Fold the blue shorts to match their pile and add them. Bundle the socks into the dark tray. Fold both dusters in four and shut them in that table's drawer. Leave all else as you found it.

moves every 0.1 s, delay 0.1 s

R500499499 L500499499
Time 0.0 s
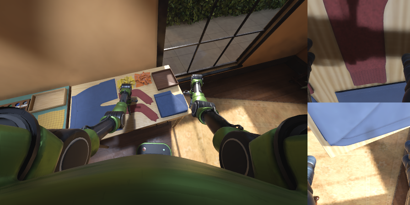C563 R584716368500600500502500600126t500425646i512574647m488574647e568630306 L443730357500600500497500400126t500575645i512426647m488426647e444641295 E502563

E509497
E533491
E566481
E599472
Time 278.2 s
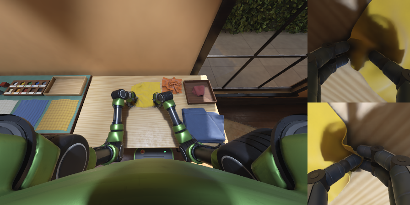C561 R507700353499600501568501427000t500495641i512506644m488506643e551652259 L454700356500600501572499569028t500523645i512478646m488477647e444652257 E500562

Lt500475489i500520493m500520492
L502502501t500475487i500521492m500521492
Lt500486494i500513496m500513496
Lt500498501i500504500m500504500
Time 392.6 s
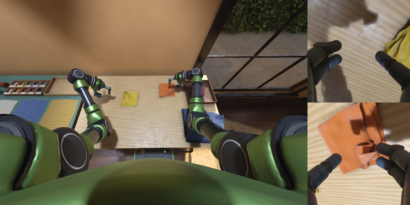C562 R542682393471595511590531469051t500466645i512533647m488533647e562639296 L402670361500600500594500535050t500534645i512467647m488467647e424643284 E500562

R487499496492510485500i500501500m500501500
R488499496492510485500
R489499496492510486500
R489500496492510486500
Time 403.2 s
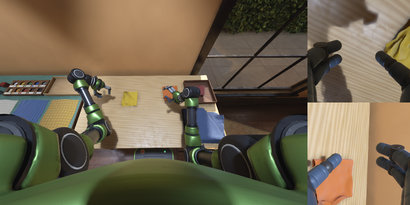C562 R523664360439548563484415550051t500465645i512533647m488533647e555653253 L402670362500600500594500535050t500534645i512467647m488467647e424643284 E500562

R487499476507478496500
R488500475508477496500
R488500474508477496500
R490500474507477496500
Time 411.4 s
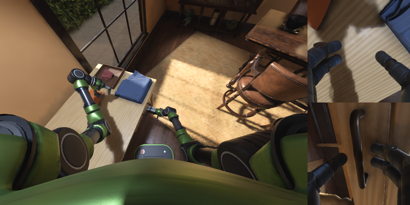C562 R487722350409525533476403509034t500474646i512525647m488525647e553652258 L402670362500600500594500535050t500534645i512467647m488467647e425643284 E500562

Rt500504500i500496500m500496500
Rt500505500i500495500m500495500
Rt500505500m500495500
Rt500505500i500495500m500495500
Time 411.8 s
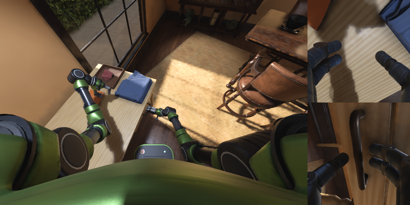C562 R486722350409526533476403509027t500477646i512522647m488522647e553652258 L402670362500600500594500535050t500534645i512467647m488467647e425643284 E500562

Rt500505500i500495500m500495500
Rt500505500i500495500m500495500
Rt500505500i500495500m500495500
Rt500505500i500495500m500495500
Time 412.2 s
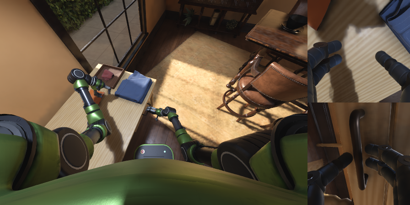C562 R486722350409526533476403509017t500483646i512517647m488516647e553652258 L402670362500600500594500535050t500534645i512467647m488467647e425643284 E500562

Rt500505500i500495500m500495500
Rt500505500i500495500m500495500
Rt500505500i500495500m500495500
Rt500500499i500495500m500495500
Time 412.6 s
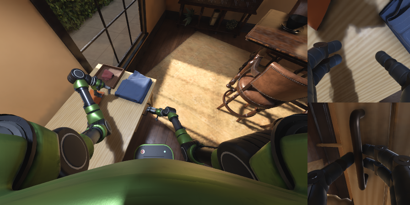C562 R486722350409526533476403509007t500488646i512511647m488511647e553652258 L402670362500600500594500535050t500534645i512467647m488467647e425643284 E500562

Ri500497500m500499500
Rt500510496i500494497m500493497
Rt500519492i500489494m500488494
Rt500525487i500484491m500483491
Ri500484492m500483491
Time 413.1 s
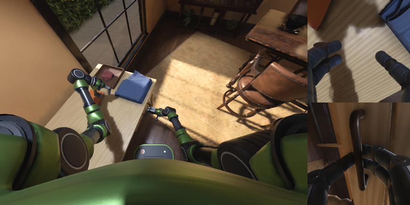C562 R486722350409526533476403509000t500491645i512508646m488508646e553652258 L402670362500600500594500535050t500534645i512467647m488467647e425643284 E500562

Rt500519489m500486493
Rt500516491
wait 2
R506497498
R511498496
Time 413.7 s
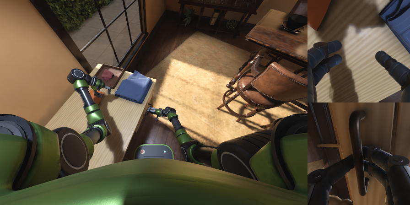C562 R486723349409526533476403509000t500495643i512502643m488502643e553652258 L402670361500600500594500535050t500534645i512467647m488467647e425643284 E500562

R517498493
R522498491
R526498490
R527498489
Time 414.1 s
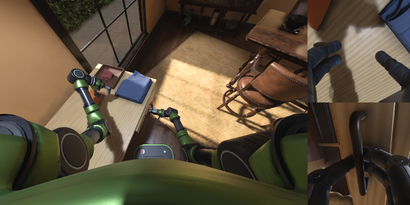C562 R491723347409526533476403509000t500495643i512502643m488502643e554653255 L402670361501600500594500535050t500534645i512467647m488467647e425643284 E500562

R527498489
R527498489
R527498489
R527498489
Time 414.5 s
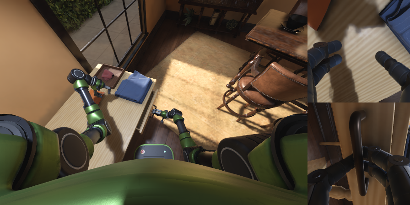C562 R500723344409526533476403509000t500495643i512502643m488502643e555653251 L402670361501600500594500535050t500534645i512467647m488467647e425643284 E500562

R527498489
R527498489
R527498489
R527498489
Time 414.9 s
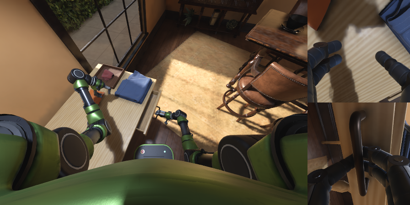C562 R508723341409526533476403509000t500496643i512502643m488502643e555653248 L402670361500600500594500535050t500534645i512467647m488467647e425643284 E500562

R527498489
R527498489
R527498489
R527498489
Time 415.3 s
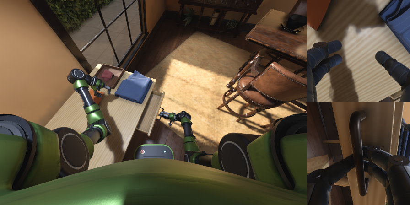C562 R517723339409526533476403509000t500496643i512502643m488502643e555653245 L402670361500600500594500535050t500534645i512467647m488467647e425643284 E500562

R527498489
R527498489
R524498491
R519498493
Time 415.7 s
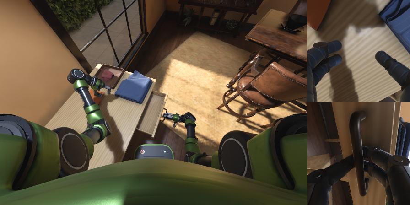C562 R525723336409525533476403509000t500496643i512502643m488502643e554653243 L402670362500600500594500535050t500534645i512467647m488467647e425643284 E500562

R512498495
hold
hold
hold
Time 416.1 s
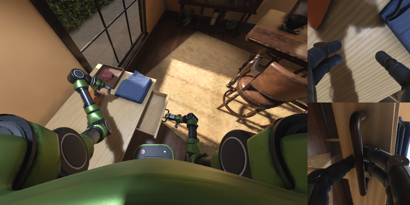C562 R528723334409525533476403509000t500496643i512502643m488502643e554653243 L402670362500600500594500535050t500534645i512467647m488467647e425643284 E500562

R505498497
R508498496
R512498495
R514498494
R516498493
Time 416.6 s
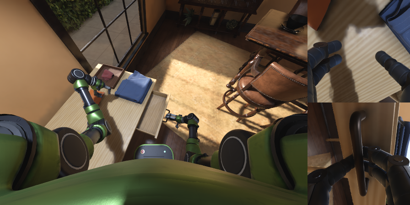C562 R530723334409525533476403509000t500496643i512502643m488502643e554653243 L402670362500600500594500535050t500534645i512467647m488467647e425643284 E500562

R517498493
R518498493
R517498493
R517498493
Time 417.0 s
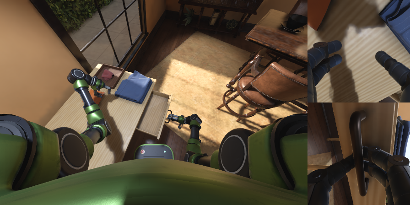C562 R535723332409525533476403509000t500496643i512502643m488502643e554653243 L402670362500600500594500535050t500534645i512467647m488467647e425643284 E500562

R517498493
R515498494
R512498495
R508498496
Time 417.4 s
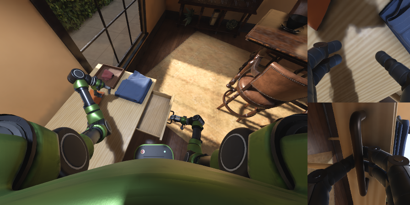C562 R540723330409525533476403509000t500496643i512502643m488502643e554653244 L402670362500600500594500535050t500534645i512467647m488467647e425643284 E500562

hold
hold
hold
R505498497
R507498496
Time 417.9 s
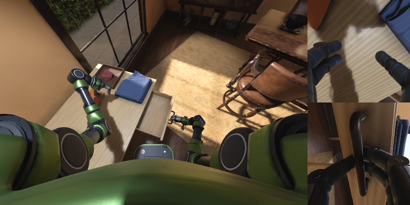C562 R541723330409525533476403509000t500496643i512502643m488502643e554653244 L402670362500600500594500535050t500534645i512467647m488467647e425643284 E500562

R511498495
R513498494
R515498494
R516498493
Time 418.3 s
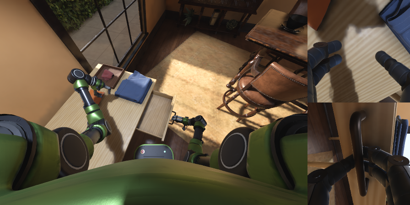C562 R544723329409525533476403509000t500496643i512502643m488502643e554653244 L402670362500600500594500535050t500534645i512467647m488467647e425643284 E500562

R516498493
R516498493
R516498493
R516498493
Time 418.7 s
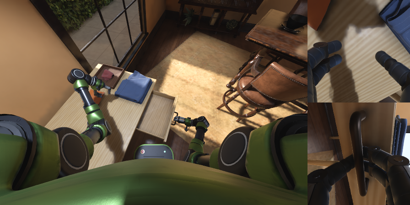C562 R549723327409525533476403509000t500496643i512502643m488502643e554653245 L402670362500600500594500535050t500534645i512467647m488467647e424643284 E500562

R514498494
R511498495
hold
hold
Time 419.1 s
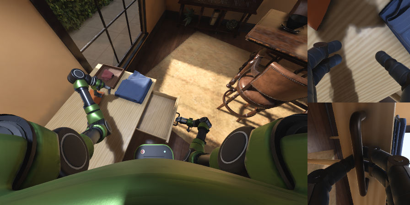C562 R553723326409525533476403509000t500496643i512502643m488502643e554653246 L402670362500600500594500535050t500534645i512467647m488467647e424643284 E500562

R503498498
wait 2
L495499491500498500500
L489500483500495500500i500501500
L480501471501491500500
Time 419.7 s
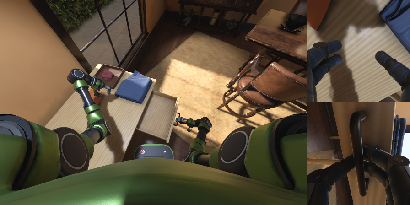C562 R553723326409525533476403509000t500496642i512502643m488502643e555653246 L402670361500600499594500535050t500534645i512467647m488467647e424643284 E500562

L474503462501488500500t500499500m500501500
L469504457501486500500
L468505455500485500500i500501500
L468505455500485501500
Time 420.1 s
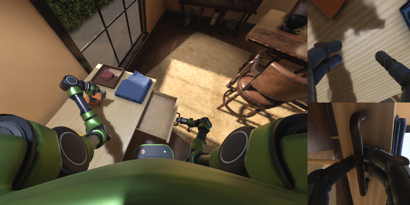C562 R553723326409525533476403509000t500496643i512502643m488502643e555653246 L394671350501600501588499547049t500533645i512468647m488468647e424646275 E500562

L467506455499486501500t500499500m500501500
L467506455499486501500
L467507455499486500500i500501500
L467507456500486500500
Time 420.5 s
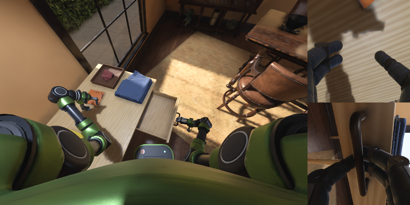C562 R553723326409525533476403509000t500496642i512502643m488502643e555653247 L382673335500600500579500561047t500533645i512468647m488468647e425649267 E500562

L467507456500486500500m500501500
L467507457499486501500t500499500i500501500
L466508457499485501500
L464509456498484501500t500496499i500504499m500504499
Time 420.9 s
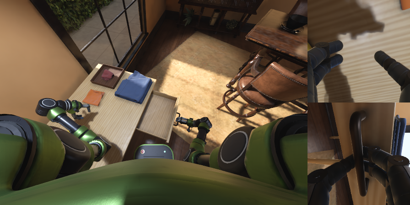C562 R553723326409525533476403509000t500496642i512502643m488502643e555653247 L371676320500600501567499574046t500532645i512469647m488469647e425650261 E500562

L462510456497483502500t500499500i500501500m500501500
L462511456497483502500i500501500m500501500
L462512457497483502500t500500501
L467515459497483502500
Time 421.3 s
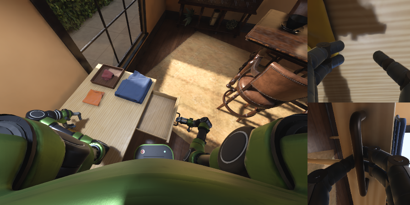C561 R553723326409525533476403509000t500496642i512502643m488502643e555653247 L358679306499600498552502586043t500530645i512471647m488471647e423650257 E500562

L473518463497484502500
L483521471498489502500
L490521480
L496515489
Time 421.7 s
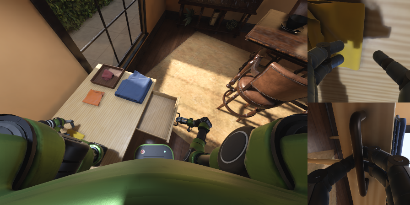C561 R553723326409525533476403509000t500496642i512502643m488502643e555653247 L347686293499600495535505594042t500530646i512471647m488471647e422650254 E500562

L499508494
hold
hold
hold
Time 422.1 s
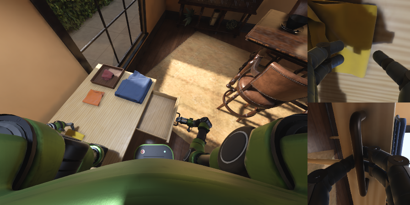C561 R553723326409525533476403509000t500496642i512502643m488502643e555653247 L346690290498600494534506594042t500530646i512471647m488471647e423650253 E500562

L501501500
L502505500
L502511501
L502515501
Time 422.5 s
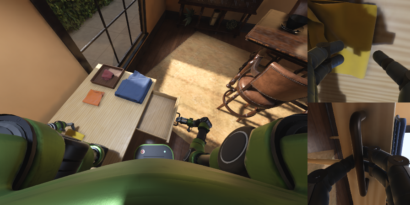C561 R553723326409525533476403509000t500496642i512502643m488502643e555653247 L347691290498600494534506594042t500530646i512471647m488471647e423650253 E500562

L502517501500501500500
L502517500
L502515499
L502512499
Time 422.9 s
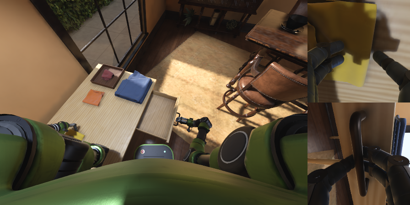C561 R553723326409526533476403509000t500496642i512502643m488502643e555653247 L347697291498600494534506594042t500530646i512471647m488471647e424650253 E500562

hold
hold
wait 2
L500501498499500500500t500498500i500501500m500501500
L500501497498500500500t500494498i500504499m500504499
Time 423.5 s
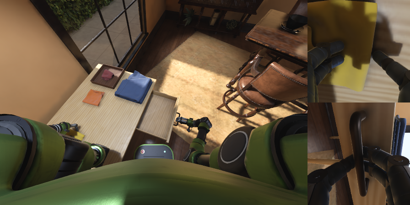C561 R553723326409525533476403509000t500496642i512502643m488502643e555653247 L347699291498600495534506594042t500530646i512471647m488471647e424651253 E500562

L500501496t500490497i500507498m500507498
L500501496498500501500i500507499m500507499
L500500496t500489497i500509498m500509498
L500499497499500501500t500491498i500508499m500508499
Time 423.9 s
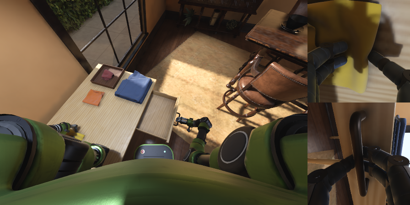C561 R553723326409526533476403509000t500496642i512502643m488502643e555653247 L347700290497600492534508594028t500521643i512476645m488476645e424650253 E500562

L500499497t500492499i500507499m500508499
L500499497499500500500t500494499i500506499m500506499
L500499497499500500500t500495499i500506499m500506499
L500499497498500501500t500495499i500505499m500505499
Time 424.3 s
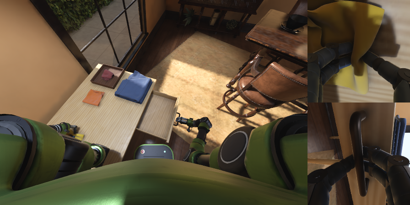C561 R553723326409525533476403509000t500496642i512502643m488502643e555653247 L347700290497600491534509593011t500512642i512484644m488484644e425651253 E500562

L499500497i500505499m500505499
L500500497t500496500i500504500m500504500
Lm500504500
L500499498t500498500
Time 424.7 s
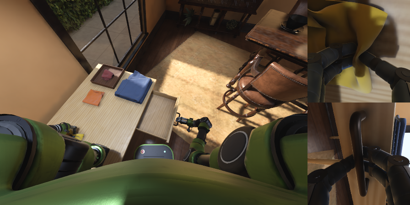C561 R553723326409525533476403509000t500496642i512502643m488502643e555653247 L346700289496599490534511593002t500508641i512489644m488489644e425651253 E500562

Lt500500501i500501500m500501500
Lt500502502i500500501m500500501
Lt500503502i500498501m500498501
Lt500503502
Li500498501m500498501
Lt500502501
Lt500502501m500498501
Li500499501
Lm500499501
Lt500497499i500503499m500503499
L501499499t500493497i500506498m500506498
L501498499t500490496i500508497m500508497
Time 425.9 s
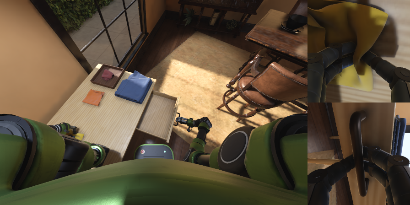C561 R553723326409525533476403509000t500496642i512502643m488502643e555653247 L346699289496599490534511593007t500511644i512487646m488488646e424651253 E500562

L501497499i500507498
L501491500502500500500i500506498m500506498
L501484500505500500500i500506498
L503471502508501500500t500493497
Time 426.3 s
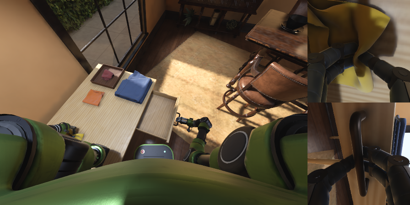C561 R553723326409525533476403509000t500496642i512502643m488502643e555653247 L346699289496599490534511593000t500507643i512490645m488491645e425651253 E500562

L505461504511501501500i500506498m500506498
L509453508510502503500
L513449510509502506500
L518450513507503509500
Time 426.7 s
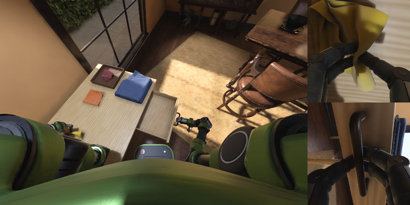C561 R553723326409526533476403509000t500496642i512502643m488502643e555653247 L348687291495600501535501594000t500507643i512491645m488491645e426651252 E500562

L523455514506503509500
L526465516505503508500i500506498
L528474518504503505500
L531482520504503502500
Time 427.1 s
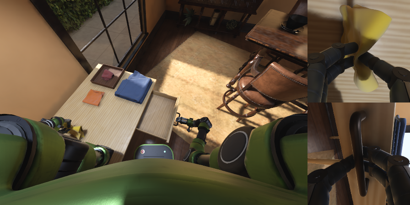C561 R553723326409525533476403509000t500496642i512502643m488502643e555653247 L354671296484598509539498592000t500507643i512491645m488491645e431652251 E500562

L534486522503504500500
L538488524503504499500
L541489525503504499500
L544490525503504499500
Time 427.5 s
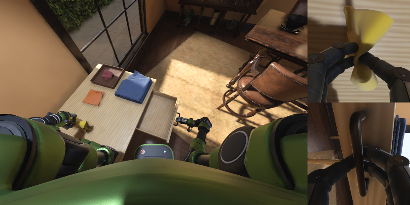C561 R553723326409525533476403509000t500496642i512502643m488502643e555653247 L365666304483598513542496590000t500507643i512491645m488491645e437653250 E500562

L546492525503504498500
L548493525503504498500
L549494525503504498500
L549495523503505499500
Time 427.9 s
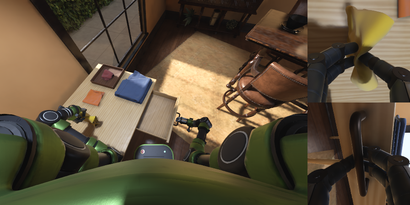C561 R553723326409525533476403509000t500496642i512502643m488502643e555653247 L381663313485598516546492588000t500507643i512491645m488491645e444653248 E500562

L549496521503505499500
L548497517503505498500
L547498515502504498500
L547499512502505497500
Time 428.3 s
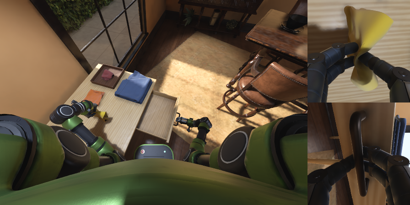C561 R553723326409525533476403509000t500496642i512502643m488502643e554653247 L398662321487597519551490585000t500507643i512491645m488491645e449653243 E500562

L547499510501505497500
L548499508500506497500
L549499506500506497500
L550499505500506497500
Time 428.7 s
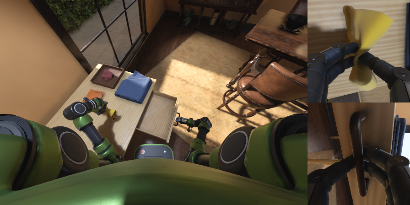C561 R553723326409525533476403509000t500496642i512502643m488502643e554653247 L414662326491597521556488582000t500507643i512491645m488491645e451652237 E500562

L550499504500505496500
L550499503500505496500
L551499502500506496500
L551499502500506497500
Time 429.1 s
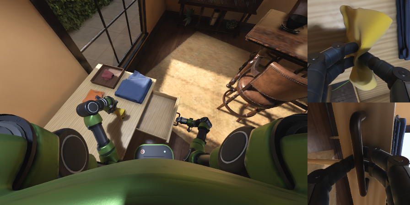C561 R553723326409525533476403509000t500496642i512502643m488502643e554653247 L431662328495598521560486579000t500507643i512491645m488491645e450652232 E500562

L551500502500506497500m500506498
L551500503500505497500
L551499504500505496500
L550499505500506496500i500506498
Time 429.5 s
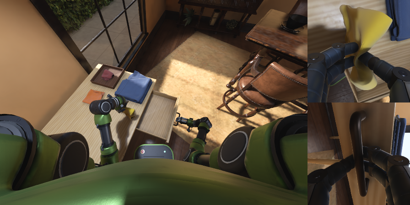C561 R553723326409525533476403509000t500496642i512502643m488502643e554653247 L449662329500598520565485574000t500507643i512491645m488491645e447651229 E500562

L549499506500506496500
L548500507499505497500
L548500509499504498500
L547503511497503499500
